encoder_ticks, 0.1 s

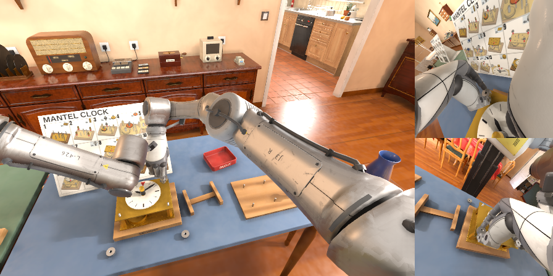R joints 90 13 -127 30 -18 97 34, 642 -15 100, -3 1 -100, -97 26 4, 7, tips 16 35 133, 17 69 136, 7 48 68, -11 46 60. L joints 97 37 -115 111 64 -82 150, 641 129 100, 2 3 -100, -66 -75 -4, 8, tips 16 -34 134, 17 -68 135, 7 -49 67, -12 -46 60. Torso joints 725. Base. Camera 141 -24 637, 76 -23 -61, -28 -96 0
3069,2196,605,2384,1845,3152,2434,7,16,35,133,17,69,136,7,48,68,-11,46,60,3157,2466,736,3315,2774,1115,3757,8,16,-34,134,17,-68,135,7,-49,67,-12,-46,60,725,0,0,2048

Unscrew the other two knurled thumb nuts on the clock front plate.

3071,2197,605,2384,1844,3148,2439,5,16,35,132,17,70,136,7,48,68,-11,46,60,3157,2468,736,3318,2770,1117,3755,6,16,-33,134,17,-69,135,7,-49,67,-12,-46,60,725,0,0,2048
